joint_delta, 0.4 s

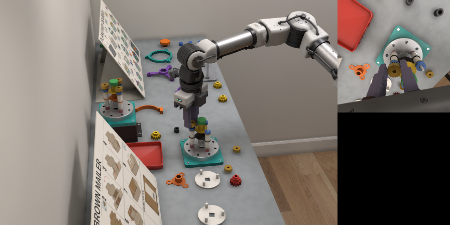R joints 76 107 -92 97 -74 86 67, 707 -232 927, 0 -1 -100, -72 -69 0, 24. Torso joints 581. Base. Camera 900 930 1740, -9 -83 -55, -99 12 -3

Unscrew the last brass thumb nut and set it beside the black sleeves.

R496464531499470536009490 B500500500
